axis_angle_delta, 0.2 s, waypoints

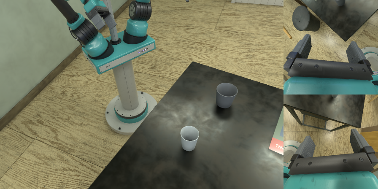R 488 -214 388, 71 11 -70, 57 -67 47, 94. L 530 245 397, 69 0 -73, -49 -74 -46, 94. Camera 1292 -489 813, -62 30 -72, 53 84 -10

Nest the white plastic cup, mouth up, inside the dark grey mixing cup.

right position: 4.7 1.1 -1.5; rotation: 0.54 0.06 -0.84 5.9
left position: 0.0 0.0 0.0
